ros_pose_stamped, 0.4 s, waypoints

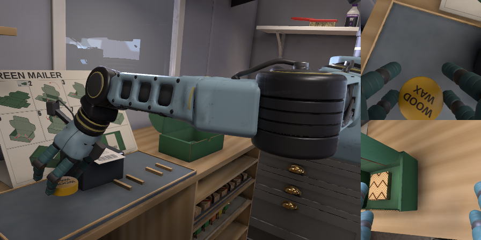R 469 -208 1020, 57 40 -72, -3 -86 -50, 112, tips 19 -66 131, 19 67 131, -19 66 131, -19 -66 131. L 497 545 972, 51 16 -85, 30 -95 0, 43, tips 19 30 131, 19 -29 131, -19 -33 131, -19 33 131. Base. Camera 6 844 1226, 55 -80 -22, -81 -58 8
right_pose: {position: {x: 0.4686, y: -0.2080, z: 1.0200}, orientation: {x: -0.922, y: 0.091, z: -0.288, w: 0.244}}
right_gripper: {position: 0.1117}
right_thumb: {thumb_x: 0.0187, thumb_y: -0.0661, thumb_z: 0.1311}
right_index: {index_x: 0.0186, index_y: 0.0665, index_z: 0.1311}
right_middle: {middle_x: -0.0186, middle_y: 0.0665, middle_z: 0.1308}
right_ring: {ring_x: -0.0186, ring_y: -0.0659, ring_z: 0.1313}
left_pose: {position: {x: 0.4971, y: 0.5452, z: 0.9722}, orientation: {x: -0.949, y: -0.147, z: -0.275, w: 0.041}}
left_gripper: {position: 0.0434}
left_thumb: {thumb_x: 0.0185, thumb_y: 0.0303, thumb_z: 0.1309}
left_index: {index_x: 0.0186, index_y: -0.0293, index_z: 0.1310}
left_middle: {middle_x: -0.0186, middle_y: -0.0327, middle_z: 0.1313}
left_ring: {ring_x: -0.0186, ring_y: 0.0331, ring_z: 0.1313}
base: {forward: 0.0000, left: 0.0000, turn_left: 0.000}

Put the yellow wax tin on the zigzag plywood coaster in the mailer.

right_pose: {position: {x: 0.4684, y: -0.2081, z: 1.0200}, orientation: {x: -0.921, y: 0.091, z: -0.288, w: 0.245}}
right_thumb: {thumb_x: 0.0187, thumb_y: -0.0662, thumb_z: 0.1308}
right_index: {index_x: 0.0186, index_y: 0.0657, index_z: 0.1305}
right_middle: {middle_x: -0.0186, middle_y: 0.0664, middle_z: 0.1309}
right_ring: {ring_x: -0.0186, ring_y: -0.0658, ring_z: 0.1313}
left_pose: {position: {x: 0.4956, y: 0.4716, z: 1.0196}, orientation: {x: -0.952, y: -0.131, z: -0.275, w: 0.036}}
left_gripper: {position: 0.0448}
left_thumb: {thumb_x: 0.0185, thumb_y: 0.0308, thumb_z: 0.1309}
left_index: {index_x: 0.0186, index_y: -0.0304, index_z: 0.1314}
left_middle: {middle_x: -0.0186, middle_y: -0.0287, middle_z: 0.1303}
left_ring: {ring_x: -0.0186, ring_y: 0.0279, ring_z: 0.1307}
base: {forward: -0.0001, left: -0.0001, turn_left: 0.000}
